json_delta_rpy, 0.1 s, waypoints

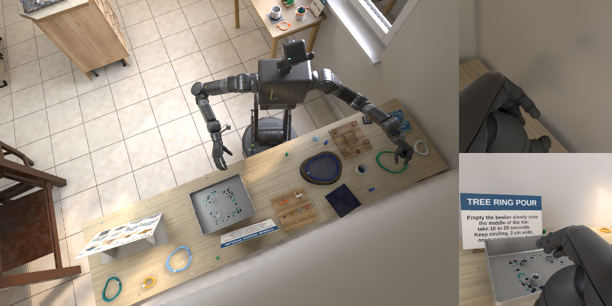R 425 -328 178, 49 49 -72, 87 -27 41, 96, tips 15 -12 123, 21 106 124, 4 106 125, -13 107 122, -28 104 102. L 459 634 207, 76 -11 -64, -12 -99 4, 13, tips 14 -27 125, 15 -67 125, 7 -43 74, -10 -40 66, -22 -39 59. Base. Camera 875 -215 1588, -33 -7 -94, 0 100 -7

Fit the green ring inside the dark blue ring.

{"right": {"position": {"x": 0.2, "y": -0.8, "z": -0.2}, "rotation": {"roll": -0.2, "pitch": -0.8, "yaw": 0.0}, "thumb": {"thumb_x": 0.0, "thumb_y": 0.1, "thumb_z": 0.0}, "index": {"index_x": 0.0, "index_y": -0.1, "index_z": 0.0}, "ring": {"ring_x": 0.0, "ring_y": -0.1, "ring_z": 0.0}}, "left": {"position": {"x": -21.5, "y": 44.1, "z": -34.8}, "rotation": {"roll": -3.4, "pitch": 3.2, "yaw": -0.6}, "thumb": {"thumb_x": 0.1, "thumb_y": 0.5, "thumb_z": -0.8}, "index": {"index_x": 0.0, "index_y": 0.1, "index_z": -0.2}, "middle": {"middle_x": -0.1, "middle_y": -0.1, "middle_z": 0.2}, "ring": {"ring_x": 0.0, "ring_y": -0.1, "ring_z": -0.6}, "little": {"little_x": 0.3, "little_y": 0.0, "little_z": 0.0}}}
